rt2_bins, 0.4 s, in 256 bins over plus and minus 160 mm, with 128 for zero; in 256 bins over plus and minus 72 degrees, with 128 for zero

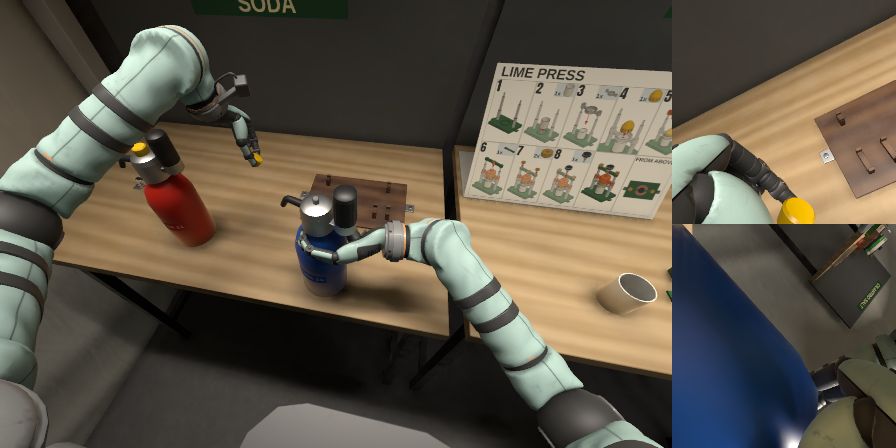R 430 123 174, 49 87 1, -87 49 1, 49, tips 7 10 105, 15 77 105, 3 66 105. L 545 274 213, -26 -31 -92, -92 -21 33, 9, tips 13 -24 104, 13 -54 105, 5 -38 53. Base. Head 12 43. Camera 149 19 558, 60 15 -78, 21 -98 -3

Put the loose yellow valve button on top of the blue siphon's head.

0 128 128 128 128 128 128 147 128 128 128 128 128 128 128 128 128 91 79 156 85 115 96 255 128 128 128 128 128 128 128 128 128 128 128 128 128 128
